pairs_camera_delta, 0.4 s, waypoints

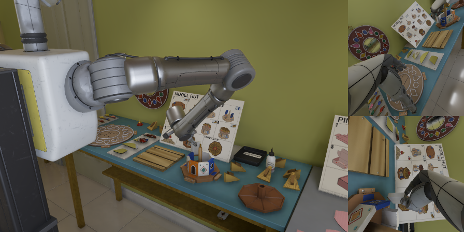R 97 128 1239, 57 74 36, -16 -33 93, 0, tips 17 42 133, 18 62 135, 7 49 68, -11 46 60. L -498 -25 1401, 3 94 33, -91 16 -39, 104, tips 9 10 133, 25 -112 135, 6 -113 135, -11 -113 131. Base. Camera 650, -3 -94 -33

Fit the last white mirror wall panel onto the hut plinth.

R: position x=+3 y=+24 z=-11 rotation rx=+0.6 ry=-0.7 rz=+0.6 thumb thumb_x=+5 thumb_y=+33 thumb_z=-17 index index_x=+6 index_y=-34 index_z=-19 middle middle_x=+0 middle_y=-1 middle_z=+0 ring ring_x=+0 ring_y=-1 ring_z=+1 | L: position x=+0 y=+0 z=+0 rotation rx=+0.3 ry=+0.1 rz=-0.3 thumb thumb_x=+0 thumb_y=+0 thumb_z=+0 middle middle_x=+0 middle_y=+0 middle_z=+0 | base forward=+0 left=+0 turn_left=+0.0
